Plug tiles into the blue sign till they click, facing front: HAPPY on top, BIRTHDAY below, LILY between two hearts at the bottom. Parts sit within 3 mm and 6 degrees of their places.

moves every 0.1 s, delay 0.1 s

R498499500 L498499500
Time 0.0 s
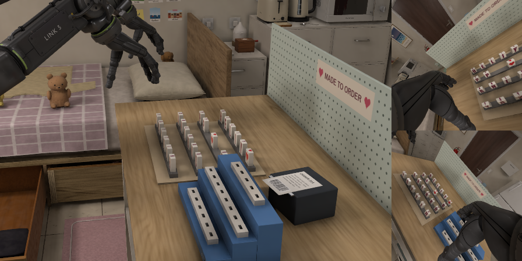C522 R465583512500600500587500549081t513490603i518589604m503590605r489590602l476588586e400571450 L463595619500600500413500451080t513510603i518411604m503410605r489410602l476412586e381537651

hold
Li501500500r500509501l500502501
Lm501500500r500536496l502520506
Li502500500m502500500r502554473l505545497
Lr502546457l506552474
Lr502522461l504535460
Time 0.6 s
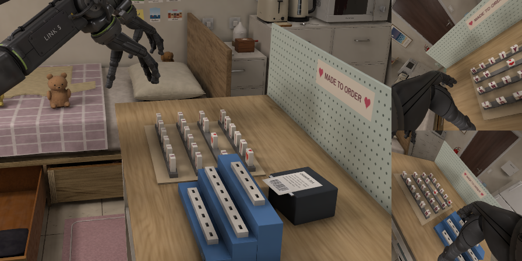C522 R465583512500600500587500549081t513490603i518589604m503590605r489590602l476588586e400571450 L463595619500600500413500451080t513510603i519411604m504410605r489444598l478432591e381537651

Lr501504479
Ll500501486
Lr500500498l501500498
L493500506500499499500r500500496l500500498
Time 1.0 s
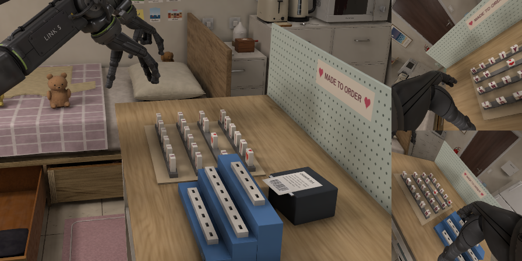C522 R465583512500600500587500549081t513490603i518589604m503590605r489590602l476588586e400571450 L463595619500600500413500451080t513511603i520411604m505410605r492467559l482468552e381537651

L484502513501498499500r500499497
L472504524501497498500r500500498l500499498
L461505532501497498500
L453506538501497498500e464493537
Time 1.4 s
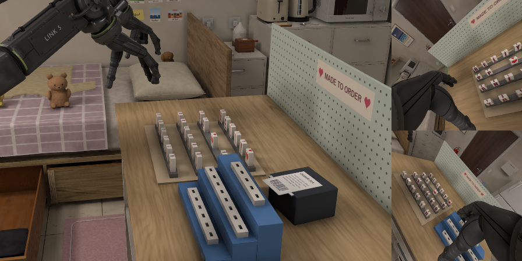C522 R465583512500600500587500549081t513490603i518589604m503590605r489590602l476588586e400571450 L459595623501600501414501449080t513511603i520411604m505410605r492466556l482468551e377536655

L448507543501497498500e457493538
L446508545501497499500
L444508546502497499500
L444509546502496499500
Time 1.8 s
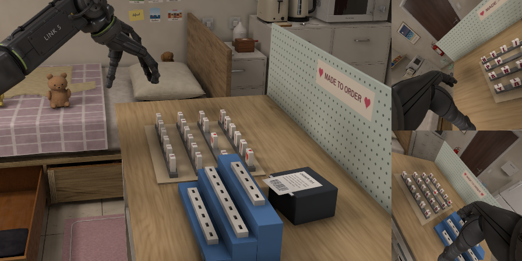C522 R465583512500600500587500549081t513490603i518589604m503590605r489590602l476588586e400571450 L443598637504600502416505446080t513511603i520411604m505410605r492467556l482467550e363534668

R499499501 L444508546502496499500e442510534
L444509546501496499500e438512530
L444509546501497499500e434515526
L444509546501497498500e429521522
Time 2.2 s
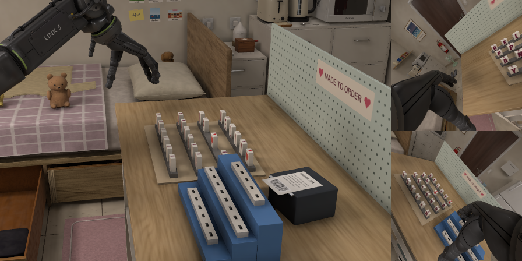C522 R465583512500600500587500549081t513490603i518589604m503590605r489590602l476588586e400571450 L425601652506600505418507443080t513511603i520411604m505410605r492467556l482467550e343537680

L444508547502497498500e426527517
L444509546502497499500e422538513
L444509546502496499500e420547506
L444509546502496499500e419553497
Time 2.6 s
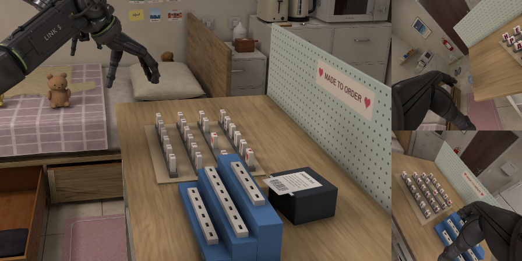C522 R465583513500600500587500549081t513490603i518589604m503590605r489590602l476588586e400571450 L406604668508599506420510440080t513511603i520411604m505410605r492467556l482467550e318546687

L444509547502496499500
L444509547502496499500
L444509546502496498500
L445508545502496498500
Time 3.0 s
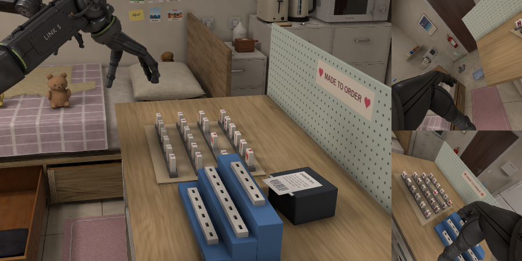C522 R465583513500600500587500549081t513490603i518589604m503590605r489590602l476588586e400571450 L387607684510599508423513437080t513511603i520411604m505410605r492467556l482467550e291564684

L445509545502496498500e448539461
L449508542e458533463
L455507537502497498500e468526467
L463505530502496498500e478518474
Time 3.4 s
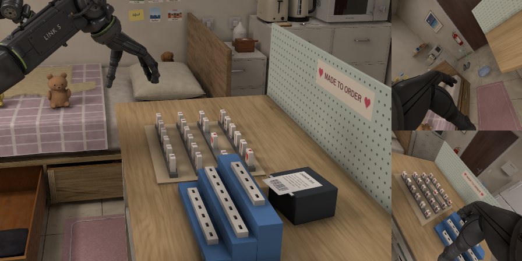C522 R465583513500600500587500549081t513490603i518589604m503590605r489590602l476588586e401571450 L369610699512599510426516434080t513511603i520411604m505410605r492467556l482467550e271578671

L471505523502496498500
L481503515
hold
hold
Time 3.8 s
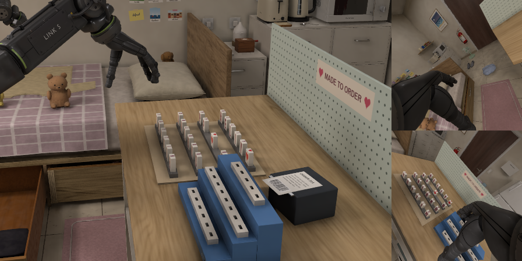C522 R465583513500600500587500549081t513490603i518589604m503590605r489590602l476588586e400571450 L358611708514598512429519432080t513511603i520411604m505410605r492467556l482467550e265583663

hold
hold
B500499499
B502494492
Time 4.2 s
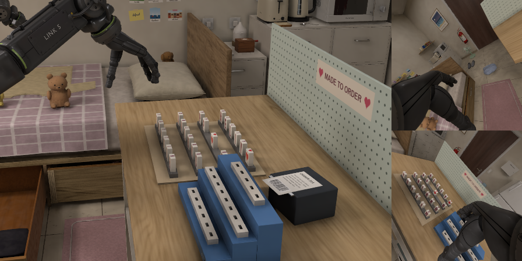C522 R465583513500600500587500549081t513490603i518589604m503590605r489590602l476588586e400571450 L357612709514598513429519432080t513511603i520411604m505410605r492467556l482467550e264583662

B504484480
B506473467
B508463455
B510454444
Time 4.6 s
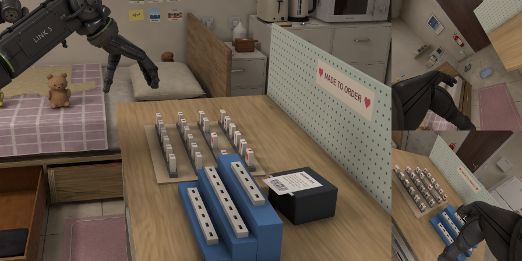C522 R466583497500600499590500543081t513490603i518589604m503590605r489590602l476588586e399571441 L374612701515598511424519437080t513511603i520411604m505410605r492467556l482467550e275583661

B510447436
B511443430
B511441427
B511440426
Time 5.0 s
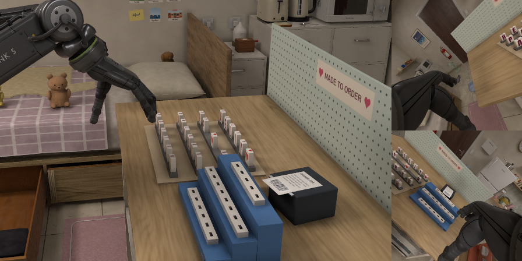C522 R467583452500600500597500524081t513490603i518589604m503590605r489590602l476588586e389571413 L417612670517598509413519454080t513511603i520411604m505410605r492467556l482467550e309583652

B511440428
B511444431
B510450438
B509457447
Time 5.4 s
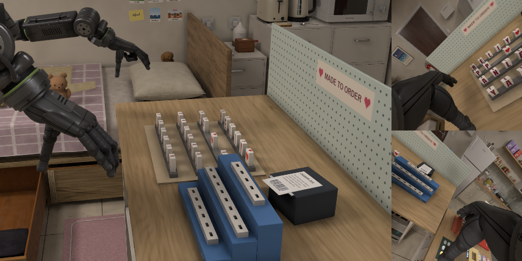C522 R457584404500600500600500503081t513490603i518589604m503590605r489590602l476588586e372571382 L455611627518598505405519473080t513511603i520411604m505410605r492467556l482467550e346583634

B507465457
B505475469
B503486482
hold
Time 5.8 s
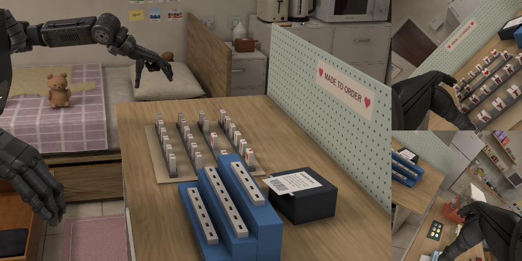C522 R446584379500600501600500491081t513490603i518589604m503590605r489590602l476588586e358571366 L471611601519598503403519485080t513511603i520411604m505410605r492467556l482467550e367583618

hold
hold
hold
hold
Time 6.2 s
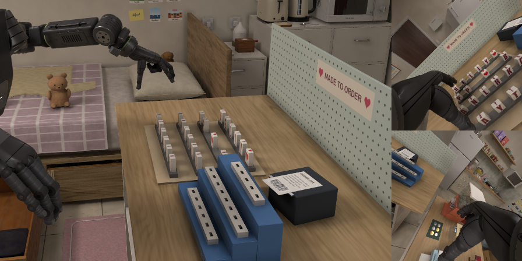C522 R446583380500600500600500490081t513490603i518589604m503590605r489590602l476588586e357571365 L471612602519598502403519485080t513511603i520411604m505410605r492467556l482467550e368583617

hold
hold
hold
hold
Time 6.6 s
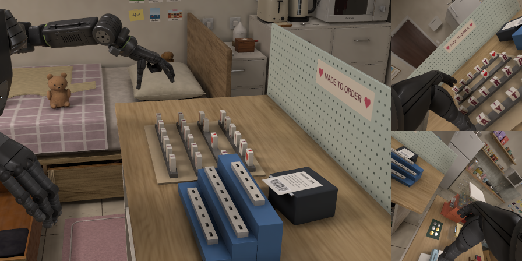C522 R446583379500600500600500490081t513490603i518589604m503590605r489590602l476588586e357571365 L471611601519598503403519485080t513511603i520411604m505410605r492467556l482467550e368583617

hold
hold
L508503505t500498500i500504501m500502500
L518507511t500493501i500510501m500507500
L531513518t500488501i500514501m500512500
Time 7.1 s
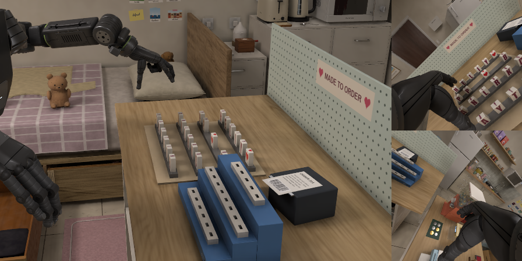C522 R446583379500600500600500490081t513490603i518589604m503590605r489590602l476588586e357571365 L472612602519598502403519485080t513510603i520412605m505411605r492467556l482467550e369583617

L540517523500499500500t500485501i500512500m500512500
L548520528t500487500i500511500m500512500
L554521531t500488500i500511500m500512500
L557522532501499499500t500494500i500505500m500512500
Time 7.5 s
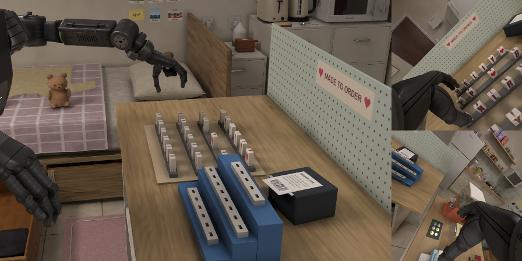C522 R446583379500600500600500490081t513490603i518589604m503590605r489590602l476588586e357571365 L484617609518598502403518485057t513495605i520427605m505424605r492467556l482467550e380577620

L558523533t500494500i500504500m500505500
Re500500501 L558524533501499499500t500496500i500503500m500505500e568476489
Re500500501 L557525532e569487482
L552526529501499499500t500498500r500500499
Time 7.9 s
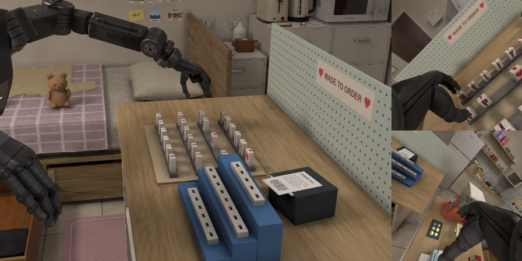C522 R446583379500600500600500490081t513490603i518589604m503590605r489590602l476588586e357571365 L504625620518598502403518484041t513487604i520434606m505434605r492467556l482467550e401567620

L546527524t500493499i500504499m500505499r500500498l500500498
L535526519501498498500t500499500i500501500m501500500r500499500l500500499
L524523514m500499500
L512516509i500498500r500500501l500500501
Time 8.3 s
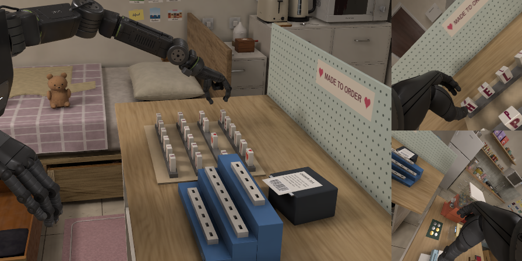C522 R446583379500600500600500490081t513490603i518589604m503590605r489590602l476588586e357571365 L520635629518598503403518483032t513483604i520438605m505439605r492466555l482467549e422568612

L505508504i500499500
hold
hold
hold
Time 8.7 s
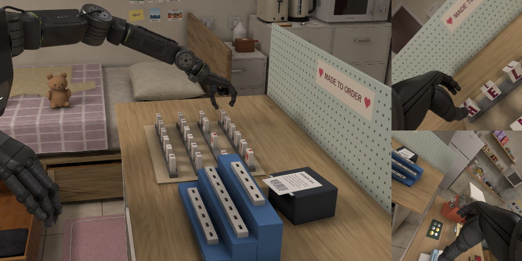C522 R446583379500600500600500490081t513490603i518589604m503590605r489590602l476588586e357571365 L524639631519598503403519483036t513485604i520436605m505436605r492466556l482467550e427571609

hold
hold
L498499500
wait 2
L498499500
hold
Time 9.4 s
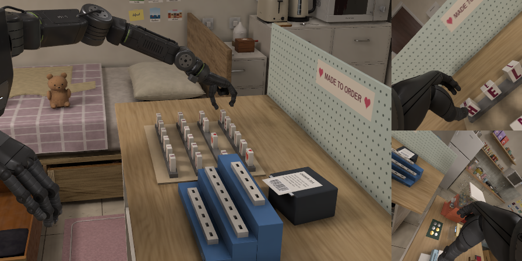C522 R446583379500600500600500490081t513490603i518589604m503590605r489590602l476588586e357571365 L523639631519598504403519482036t513485604i520436605m505436605r492466556l482467550e426571609

hold
L499506500t500495500i500505500m500505500
L498512500
L499516500t500495500i500505500m500505500
L499517500t500496500i500505500m500505500
